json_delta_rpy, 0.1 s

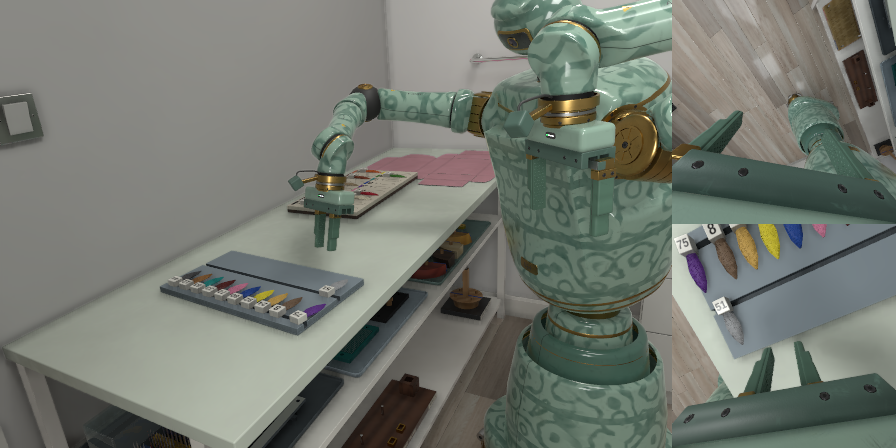R 570 -147 76, 21 12 -97, 51 -86 0, 29. L 337 333 250, -4 0 -100, 1 -100 0, 110. Base. Camera 769 889 490, -20 -92 -33, -96 25 -10

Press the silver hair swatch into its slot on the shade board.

{"right": {"position": {"x": 3.6, "y": 23.6, "z": -0.1}, "rotation": {"roll": 0.0, "pitch": 0.0, "yaw": 2.4}}}
